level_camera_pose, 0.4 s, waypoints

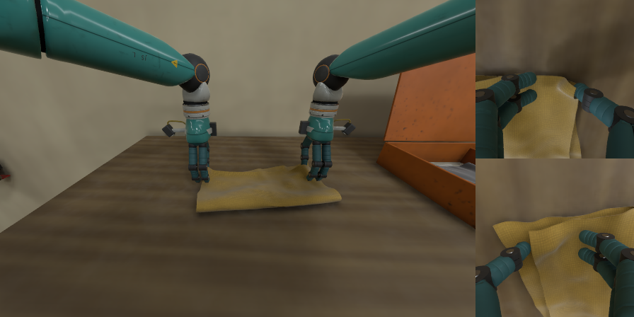R 200 237 386, -1 100 -3, -1 -3 -100, 56, tips 0 -37 146, 12 36 147, -12 36 147. L -92 236 370, 1 100 -4, -1 4 100, 42, tips 0 30 145, 12 -29 146, -12 -29 147. Base. Head 0 28. Camera 270, 0 47 88, 100 0 0
R550559347499600497499497400056t500500500i500500500m500500500 L477559342501600496499504600042t500500500i500500500m500500500 B500500500 E500500

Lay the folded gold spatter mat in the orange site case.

R551555351500600508499508400063t500497500i500503500m500504500 L477552343501600501499499600053t500506500i500494500m500493500
